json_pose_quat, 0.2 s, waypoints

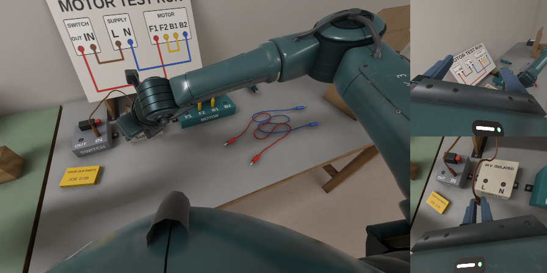R 462 124 102, 48 44 -76, 65 -76 -4, 11. L 354 256 460, 87 -49 -7, -47 -77 -43, 110. Base. Head -9 49. Camera 107 -12 446, 65 -10 -75, -15 -99 0
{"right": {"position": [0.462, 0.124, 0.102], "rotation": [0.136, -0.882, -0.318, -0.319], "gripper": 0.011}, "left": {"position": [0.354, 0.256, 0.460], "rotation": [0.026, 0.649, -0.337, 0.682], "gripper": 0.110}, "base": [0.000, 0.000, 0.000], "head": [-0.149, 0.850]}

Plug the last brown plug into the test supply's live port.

{"right": {"position": [0.486, 0.120, 0.099], "rotation": [0.147, -0.853, -0.332, -0.374], "gripper": 0.000}}
